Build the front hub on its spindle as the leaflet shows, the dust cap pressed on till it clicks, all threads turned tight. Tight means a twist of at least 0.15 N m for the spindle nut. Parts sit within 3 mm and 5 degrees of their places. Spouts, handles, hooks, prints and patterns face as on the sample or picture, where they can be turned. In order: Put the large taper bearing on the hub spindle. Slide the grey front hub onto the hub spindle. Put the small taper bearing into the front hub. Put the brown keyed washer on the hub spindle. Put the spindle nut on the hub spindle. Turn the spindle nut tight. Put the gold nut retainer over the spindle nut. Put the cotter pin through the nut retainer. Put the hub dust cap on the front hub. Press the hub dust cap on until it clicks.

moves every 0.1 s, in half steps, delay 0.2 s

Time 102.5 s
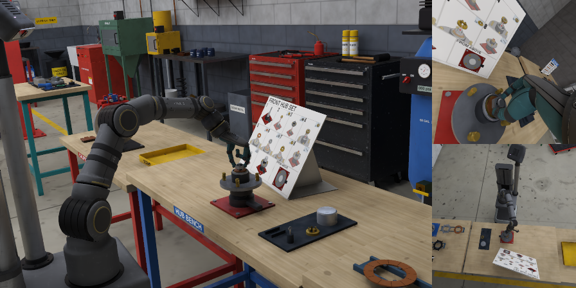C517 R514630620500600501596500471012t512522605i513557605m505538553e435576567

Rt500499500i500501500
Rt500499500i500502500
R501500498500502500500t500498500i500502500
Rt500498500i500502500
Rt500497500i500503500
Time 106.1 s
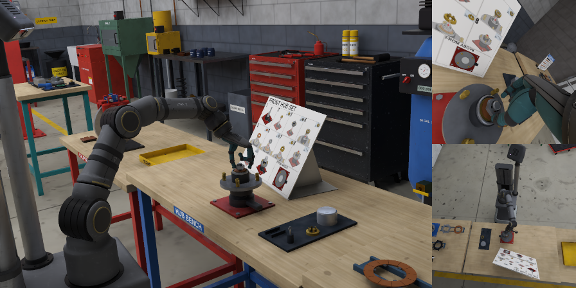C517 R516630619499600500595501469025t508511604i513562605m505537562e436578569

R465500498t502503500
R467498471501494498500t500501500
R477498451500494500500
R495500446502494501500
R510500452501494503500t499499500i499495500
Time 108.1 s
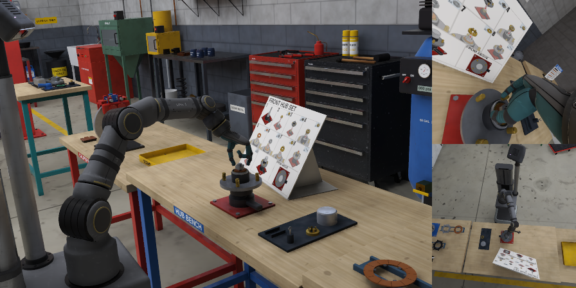C517 R515630626500600500598500481021t513516605i512563605m505537562e436579570

R483498450
R502500446499496502500
R514500454499496502500i500495500
R529500478500494500500i500495500
R536500504500494500500i500498500
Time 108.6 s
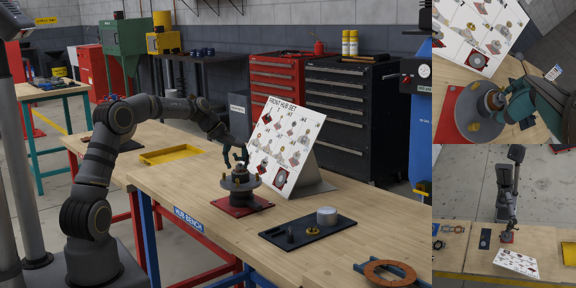C517 R512630619500600500599500484023t513516605i512566606m505537562e432572563

R530500531500494500500
R519500548500494500500
R499500552
R485500545500494500500t505506500i500501500
R472500517500494500500t505507500
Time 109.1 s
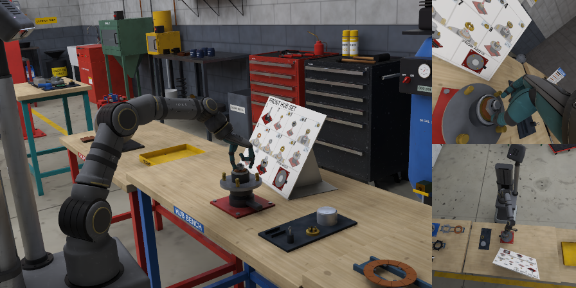C517 R517630620499600500599501489025t508511605i513562606m505537562e435575565

R466498490500494500500t502503500
R474498464502494501500
R485500450502494501500t499499500
R506500447i500498500
R520500456500496500500i499494499
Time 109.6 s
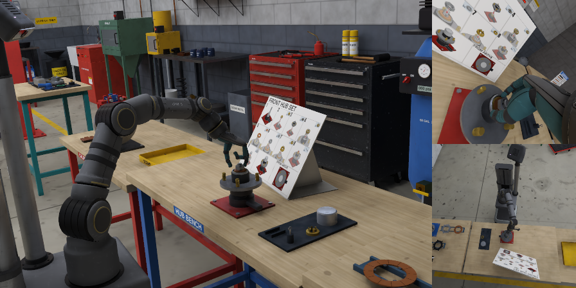C517 R512630623500600500600500493021t514517605i513565606m505537562e433573564

R531500482500496500500i500494499
R535500509500494500500i500498500
R526500534500494500500
R513500549500494500500i500501500
R493500551500494500500
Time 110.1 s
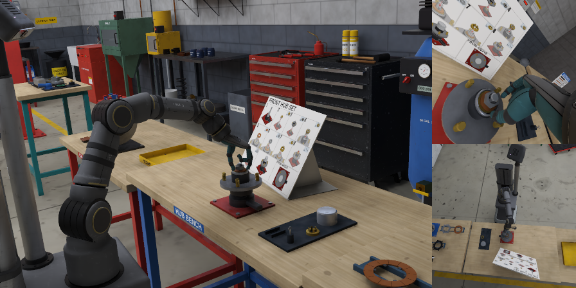C517 R515631616500600501600500497020t513516605i513562605m505537562e433571560

R480500542500494500500t505506500
R471500515500494500500t505507499
R468498486t502503500
R478500461500496500500t500501500
R491498448500494500500t499499500
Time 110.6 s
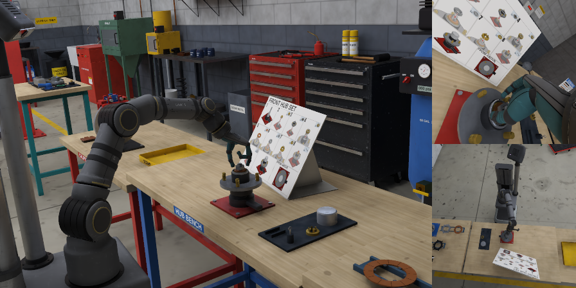C517 R514631625499600500600501502021t513516605i513563605m505537562e435574565

R511500447500494500500
R524500456500494500500i499494500
R533500483i500494500
R534500510499496502500i500498500
R523500537500494500500
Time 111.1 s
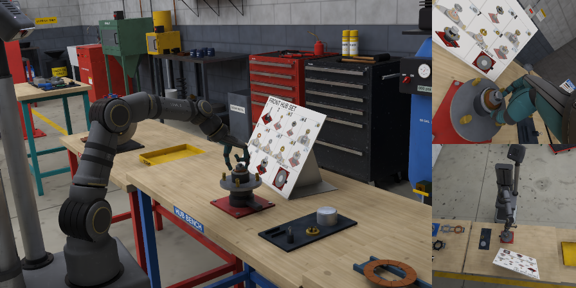C517 R513631616500600500600500506021t513516604i513564605m505537562e432570558

R507500550500494500500i500501500
R487498552500494500500
R475500541500494500500t505505500
R470500513t505507500
R471500483502494501500t502503500
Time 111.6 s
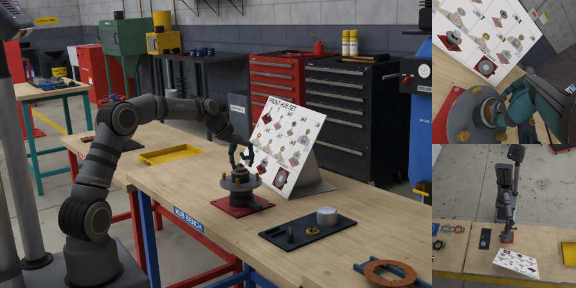C517 R516631623499600500599501510026t509511604i513562605m505537562e435573562

R482498459502494501500t500501500
R498498446500494500500t499499500
R515500448500496500500
R526500460500496500500i499494499
R534500489500494500500
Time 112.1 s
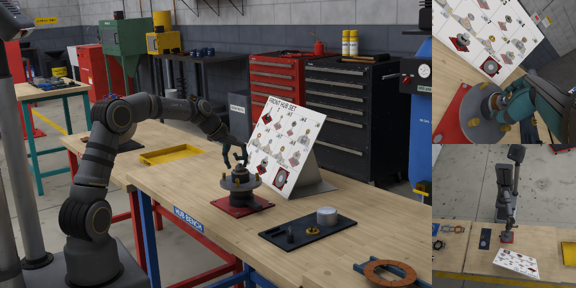C517 R512631620499600500599501514023t513517604i513567606m505537562e432570558

R533500515500494500500i500498500
R520500539500494500500i500500501
R500500550500494500500i500501500
R482500548t502502500
R474500540500496500500t505506500
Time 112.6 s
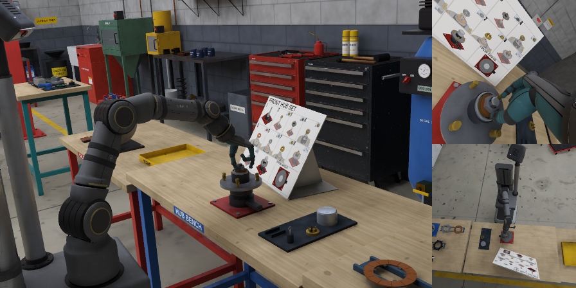C517 R517631618499600500598501518022t511514604i513562605m505537562e435571559

R477500523500496500500t505507500
R487498508t502503500
Rt500501500
Rt499499500
hold
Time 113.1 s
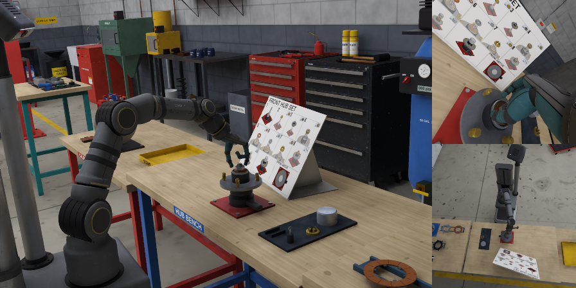C517 R513631626499600500598501522020t514517604i513563605m505537562e435572561

R499500497
R491500485
R485500471500496500500
R489500455
R504498447500494500500
R521500449500496500500i500498500
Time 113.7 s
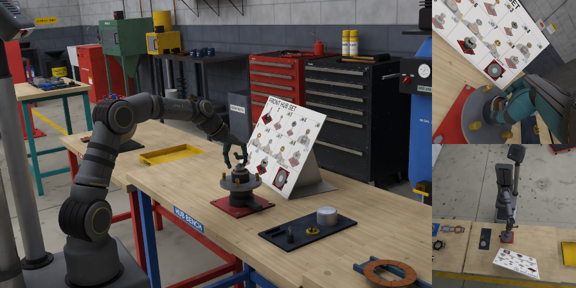C517 R511631623500600500597500523021t513516604i513563605m505537562e433571559

R531500463500494500500i500494500
R534500492500494500500i500494500
R530500520i500498500
R514500540500494500500
R496498550i500501500
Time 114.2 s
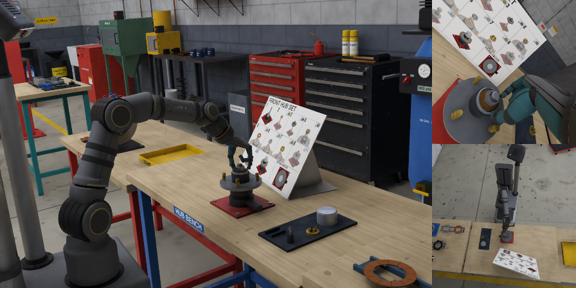C517 R516631616500600500596500527020t513516604i513562605m505537562e433569555

R479498546502494501500
R468500534502494501500t505505500
R467500507500494500500t505507500
R471500478500494500500t502503500
R490500457500494500500t500501500
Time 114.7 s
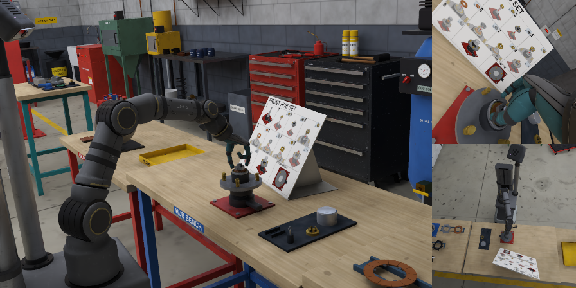C517 R513631625499600500595501531022t512515605i513562605m505537562e435572559

R508498448t499499500
R528500451500496500500
R536500464500496500500i499495500
R535500494500494500500i500494500
R528500523500494500500i500498500
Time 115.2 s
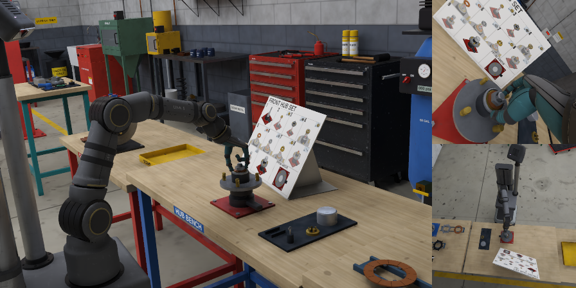C517 R513631617500600500594500535022t513516605i513565605m505537562e432568554

R510500543500494500500
R492500548500494500500i500501500
R473498544500494500500
R465498532t505506500
R466500504500496500500t505507500
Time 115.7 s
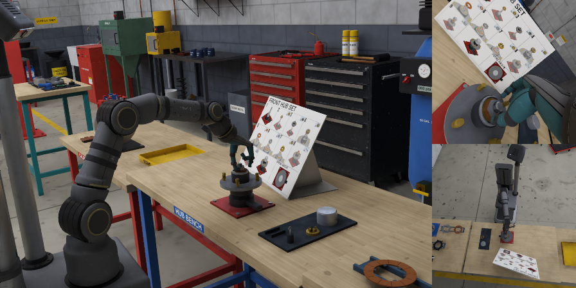C517 R516631622499600500592501539026t508510605i513562606m505537562e436571557

R475500476500494500500t502503500
R494500455500494500500
R513500448500494500500
R530500455500494500500t499499500
R538500468i499495499
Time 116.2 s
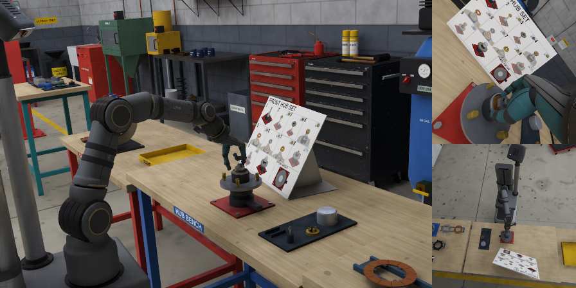C517 R511631621500600500590500543022t513517605i513566606m505537562e433569554

R535500497500496500500i499494499
R526500522500494500500i500498500
R506500542
R487500549500494500500i500501500
R470498542502494501500t502502500
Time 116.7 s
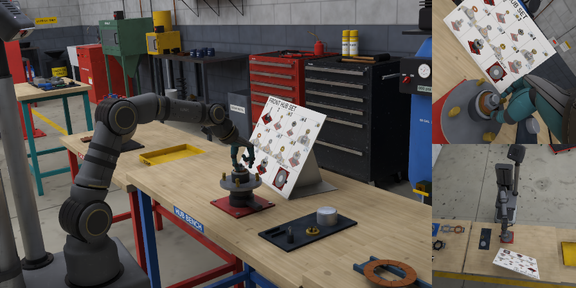C517 R517631619500600500589500546021t512516605i513562605m505537562e436569554

R460500528502494501500t505506500
R465500498500494500500t505507500
R477500473t502503500
R499498454500494500500
R519500450t499499500
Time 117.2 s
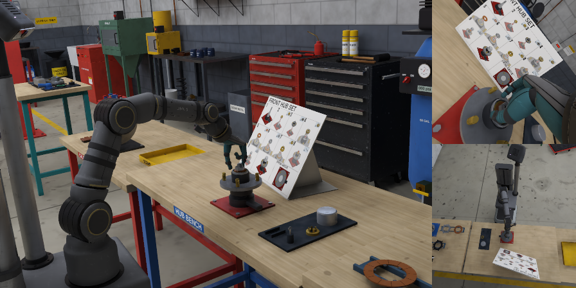C517 R511631624500600500586500550020t513517605i513563605m505537562e435570555

R535500458500494500500
R541500470i500495500
R532500485500496500500i500494500
R518500495i500498500
hold
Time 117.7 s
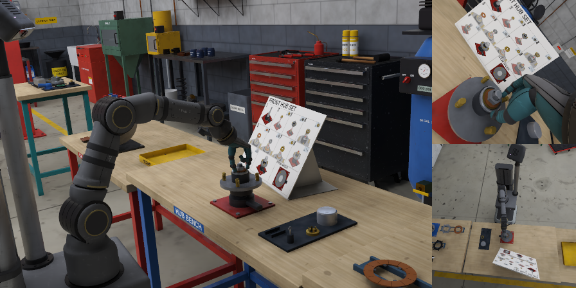C517 R516631616500600500585500553021t513516605i513563605m505537562e435568551

Ri500501500
hold
R502498501
R505498515500498500500
R506500530500496500500
R495500544
R481500547500494500500
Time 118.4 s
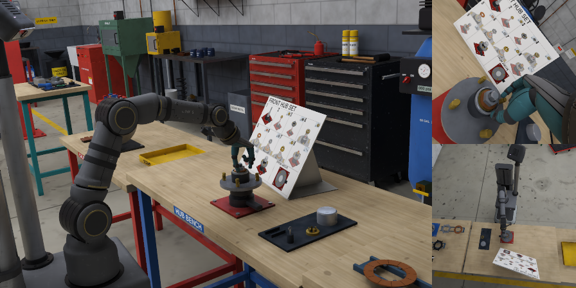C517 R517631617500600500584500554021t513516605i513563605m505537562e437569551

R466498537500494500500
R458500523502494501500t505505500
R467500495500494500500t505507500
R481500471t502503500
R504498454500494500500t500501500
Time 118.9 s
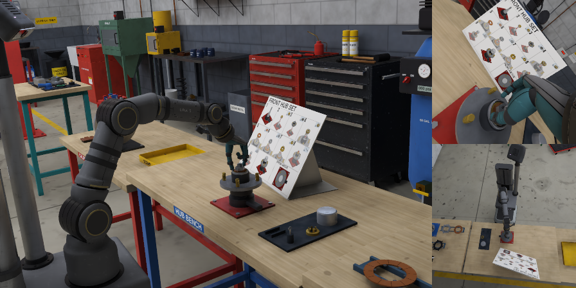C517 R512631625500600500582500558022t512515605i513563605m505537562e437570554

R522498452
R540500462500494500500t499499500
R544500477i499494500
R536500504500494500500
R520500528i500498500
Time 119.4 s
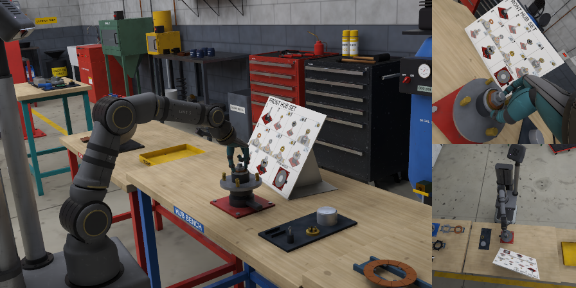C517 R514631617500600500579500561022t513516605i513565606m505537562e436568550

R496500543500494500500
R475498546500494500500i500501500
R461498534502494501500
R459498518502494501500t505505500
R484500492t505507500
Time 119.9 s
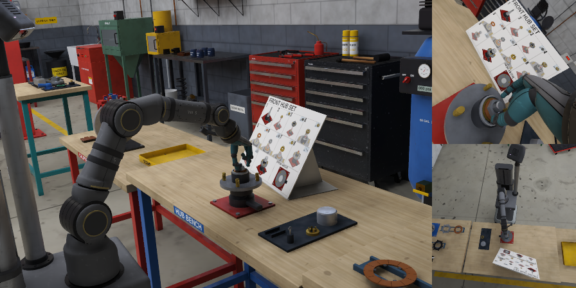C517 R516631623500600499576501565026t508511605i513562606m505537562e439571553

R509500472500498500500t502503500
R519500472t500501500
R514500483t499499500
hold
hold
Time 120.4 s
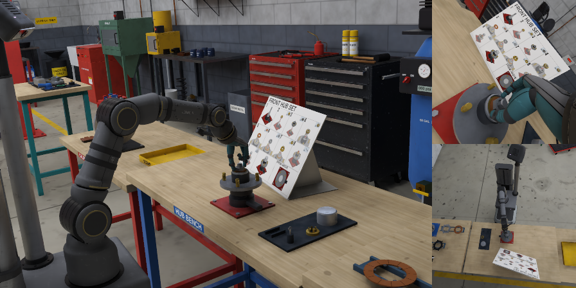C517 R514631621499600500575500566020t513517605i513563606m505537562e438569551

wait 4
R501498498500496500500
R501498498500494500500
R503498499500492500500
R502498501501492498500
hold
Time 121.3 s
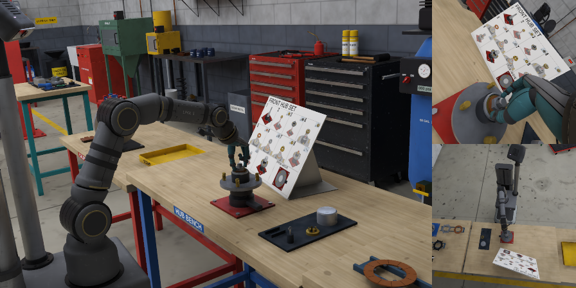C517 R514631620500600500574500568021t513516605i513563606m505537562e438569551

R501498498
hold
Rt500504500i500496500
Rt500506500i500493500
Rt500506500
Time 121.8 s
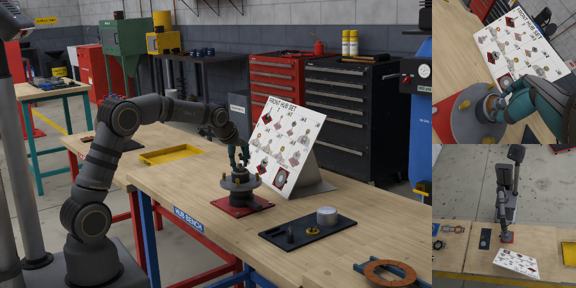C517 R514631621500600500572500570021t513516605i513563606m505537562e438569550

Rt500506500i500493500
Rt500500499i500493500
Rt500508498i501491498
Rt501516495i502485494m500500497
Rt502523493i504479492
hold
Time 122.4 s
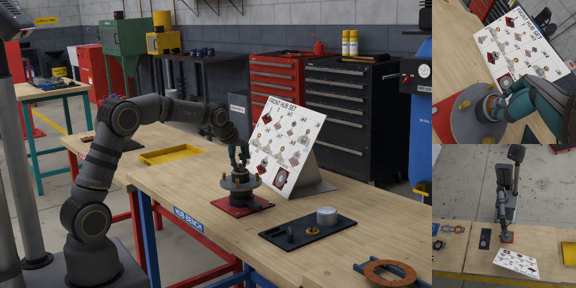C517 R514631621500600500572500570013t513520605i512555606m505537562e438569550

Rm500500497
Ri502480492
Rm500500497
hold
Rm500500497
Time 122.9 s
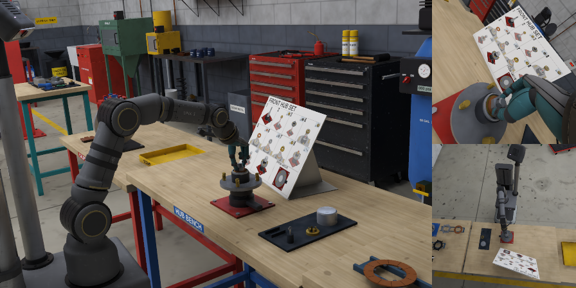C517 R514631621500600500572500570012t512521604i513555605m505537557e438569550

R501500498500502500500
R501500498499516502500
R501500498499530502500m500501498
R501500498500542500500
R501498498500546500500
R501498498500548500500
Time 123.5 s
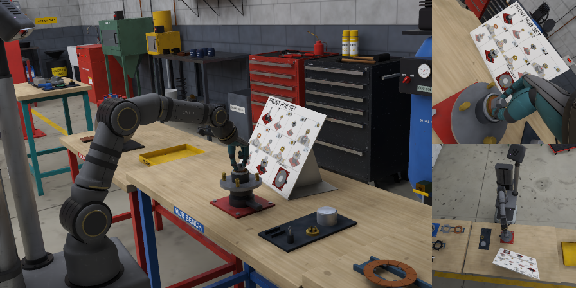C517 R514631621500600500577500564012t512521604i512555605m505537554e438569551

R501498498500546500500
R501498498501546498500
R501498498501546498500
R501498498501548498500
R501498498500548500500
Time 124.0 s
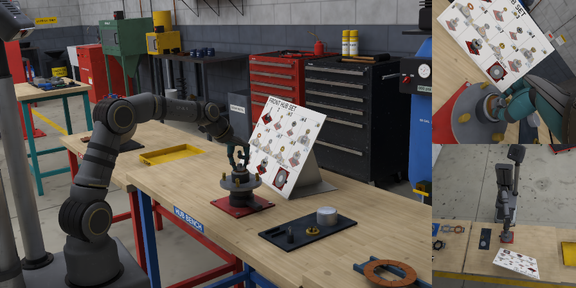C517 R514631621500600500594500535012t511521604i512555605m505538553e434570556

R502498497500548500500t506521494
R502498497500548500500
R501498496500548500500
R501498496500548500500t508522493i503481493
R499498497500546500500
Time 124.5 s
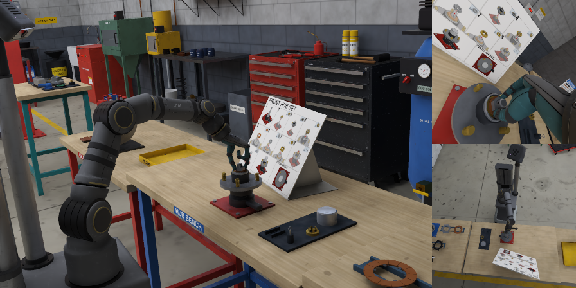C517 R514631621500600500600500500012t509521604i513555605m505538553e433573563

R499498497500546500500t510522493
R498498496500536500500
R499498497500498500500
Rt512522493
hold
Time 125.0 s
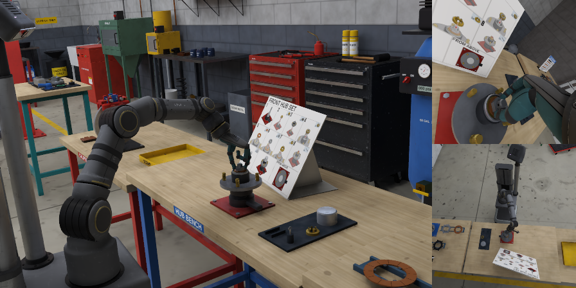C517 R515631621500600500595500468012t507521604i513555605m505538553e434578570

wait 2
Rt510520494i503483494
Rt505509498i501492498
Rt500499500i500501500
Rt500499500
Rt500498500i499501500
Rt501498500i500501500
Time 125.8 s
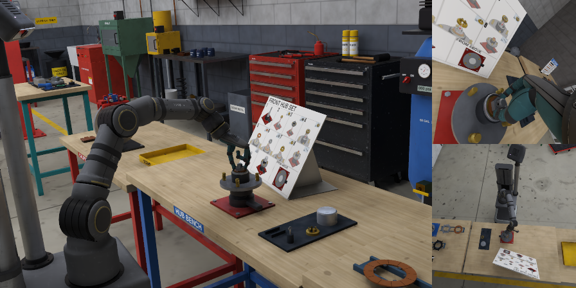C517 R514631621500600500597500475015t509520604i513556605m505538553e434576568

Rt501496500i500503500
Rt502496500i500506500m500499504
Rt502498500m500500505
Rt502500500i500503500m500500506
Rt502500500m500500505
Rm500499504
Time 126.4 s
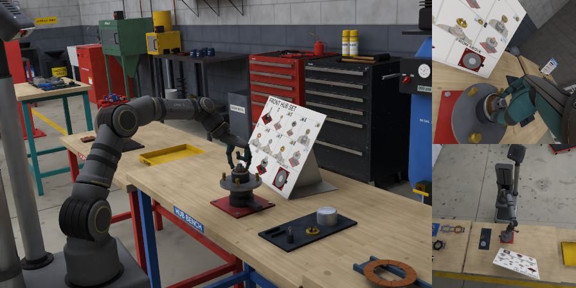C517 R514631621500600500597500474022t511515604i512563606m505537557e434576568

Rt501500500m500499503
hold
hold
R501480498
R503460495i500499500
R513436480504506498500t501505499i501495499
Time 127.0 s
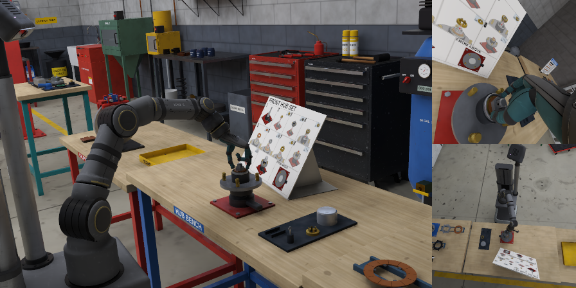C517 R514631621500600500597500474021t512516604i512563606m505536562e434576568

R525430459508512498500t500501500i500499500
R542448429513522494500
R556476405519528493500
R563506390521532490500
R565526387520534487500
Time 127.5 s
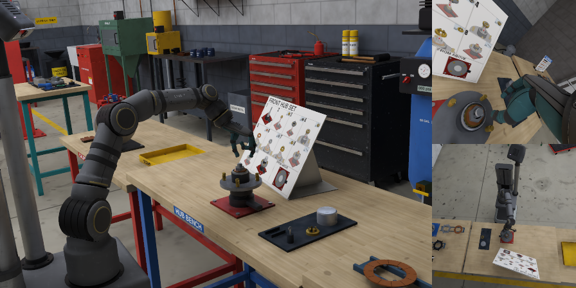C517 R519620613502600505594500466019t512517604i513562605m505536562e434574565

R561540389519536486500
R562550392519536486500
R559558395519534486500
R559562395518534483500
R557564399518534483500
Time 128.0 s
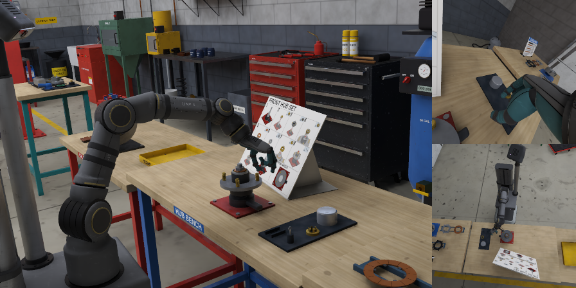C517 R533626590515597518582498443020t512517604i513562606m505536562e434570557

R557564399518534483500
R556566400517534485500
R558566402515534484500
R557568410515532484500
R551566426513526487500
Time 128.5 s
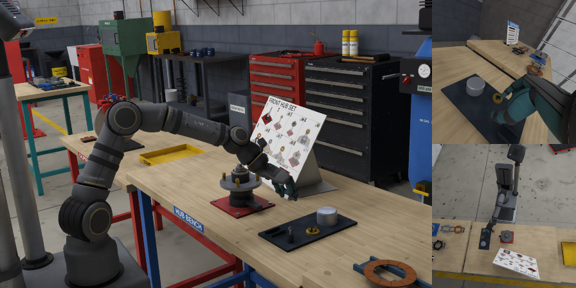C517 R546640568531591525565499424020t512517604i513562606m505536562e439572557

R539558452509518489500
R527546477
R514528493502504497500
hold
R501504498
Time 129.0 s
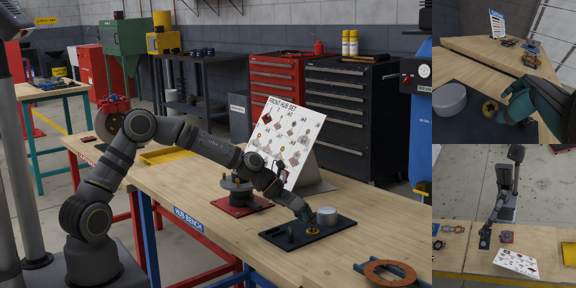C517 R556653556543587526553500415020t512517604i513562606m505536562e448580561

hold
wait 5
R508508503
R514518507499498502500
R518526509499496502500
R515524510
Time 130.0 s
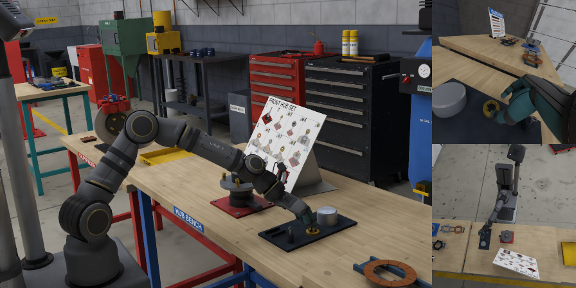C517 R556654556543586526552500415020t512517604i513562606m505536562e449581562

R510516507
hold
hold
Rt500502500i500496500
Rt500504500i500494500
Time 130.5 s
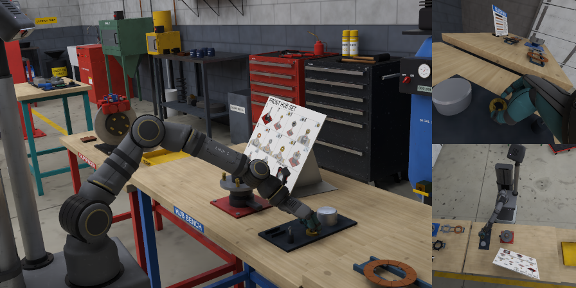C517 R559658558542587527554500416020t512517604i513562606m505536562e453585563

Rt500504500i500494500
Rt500504500i500494500
Rt500504500i500494500
Rt500504500i500494500
Rt500502500i500496499
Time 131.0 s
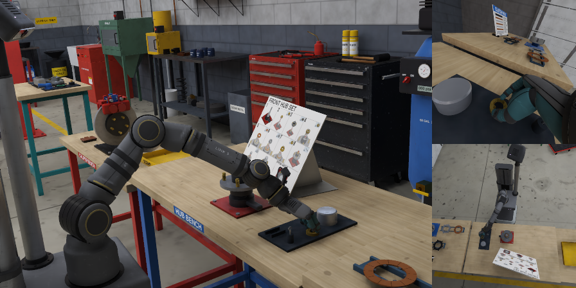C517 R559658558542587527554500416013t512520604i513556606m506536562e453585563

Rt501506498i502492497m500500499
R501500498t501510497i502489496m500500497
Rt501512497i502488496
Rt501510498i501490497m500500497
Rt501507499i501494498m500500497
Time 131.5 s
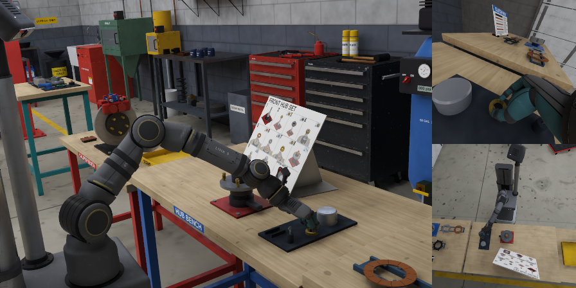C517 R559658558542587527554500416012t513520605i513553606m506536561e453585563

Rt500506499i500495499
Rm500500498
Rm500501499
hold
R500496500
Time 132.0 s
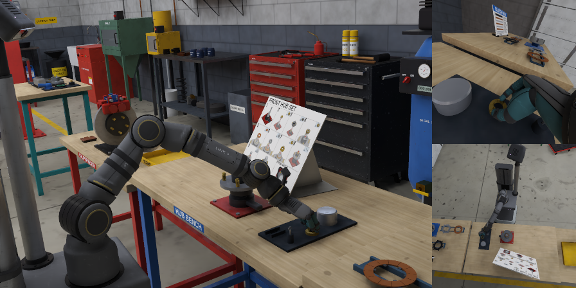C517 R559658558542587527554500416012t513520605i513554606m506536557e453585563

R500480500
R497462505
R485438519
R470424538
R456420560
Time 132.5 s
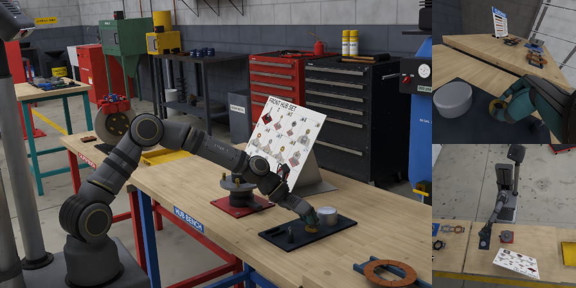C517 R559655558542587527554500416013t513520605i513554606m506537556e452583562

R445426576
R439432585i501494498
R437434588t500507499i501493498
R437434588t501508498i502492497m500500499
R436434590t501510498i502491497m500500498
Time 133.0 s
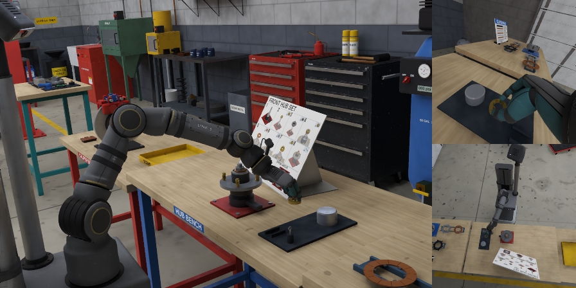C517 R548638573542587527554500416013t513520605i513554606m506537556e441576563

R436434590500502500500t501511498i502490497
R436434590t501512497i501488496m500500498
R435438591
R434444593
R433454595t501510498i502490497
